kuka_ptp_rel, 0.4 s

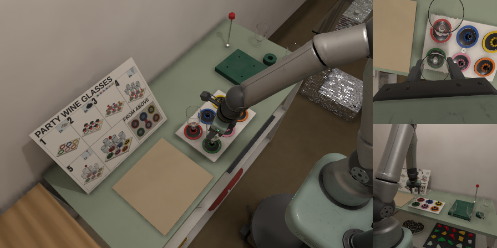R joints 16 22 37 124 -33 25 30, 488 128 131, 27 8 -96, 27 -96 0, 54. Torso joints 509. Camera 232 568 976, 35 -40 -85, -76 -65 -1

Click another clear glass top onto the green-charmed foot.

PTP_REL {A1 -1.85, A2 1.29, A3 -2.02, A4 0.15, A5 -1.95, A6 -1.37, A7 1.80}
GRIP(38.1)
